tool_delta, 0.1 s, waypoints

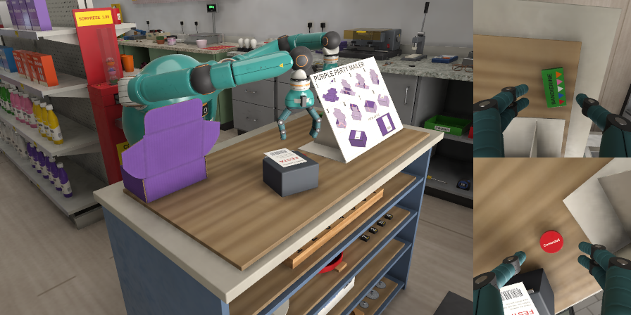R 178 408 1084, -1 100 0, 99 0 16, 81, tips 0 -50 145, 12 49 147, -12 48 147. L 377 411 1520, 1 100 0, 71 0 70, 73, tips 0 46 146, 12 -45 147, -12 -44 147. Base. Camera 513, -2 41 91, 100 5 0

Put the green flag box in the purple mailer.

R498497535502500500499t500500500i500500500m500500500 L490505533500500484501t500500500i500500500m500500500 B500500500
